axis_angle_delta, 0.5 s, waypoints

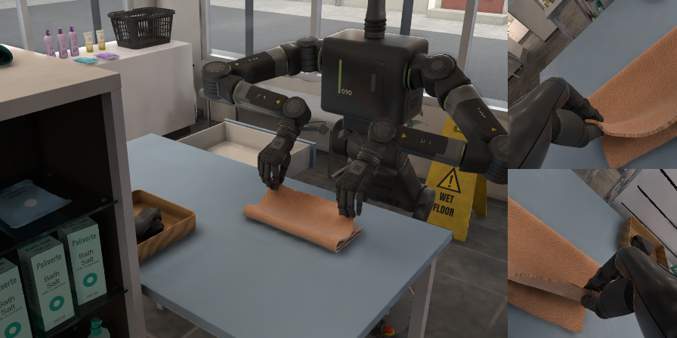R 420 -59 873, 7 0 -100, 100 2 7, 1, tips 14 34 125, 19 50 125, 4 50 127, -12 47 122, -28 49 110. L 429 168 873, 8 -1 -100, -99 9 -8, 0, tips 15 -35 126, 22 -50 125, 3 -50 126, -12 -47 122, -27 -49 109. Base. Camera 1556 760 1557, -71 -57 -41, -62 78 0

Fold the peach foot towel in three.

right position: 4.1 0.0 4.0; rotation: 0.10 0.99 -0.03 3.6; gripper: 0.0; thumb: 0.3 2.2 -0.8; index: 0.1 -1.3 -0.5; middle: 0.0 -0.7 -0.4; ring: 0.0 -0.1 0.0; little: 0.0 0.1 0.0
left position: 3.8 0.0 4.0; rotation: 0.10 0.99 0.00 4.2; thumb: 0.2 -2.4 -0.9; index: -0.2 1.3 -0.5; middle: 0.1 0.6 -0.3; ring: 0.0 0.0 0.0; little: 0.0 0.0 0.0
base: 0.0 0.0 0.0
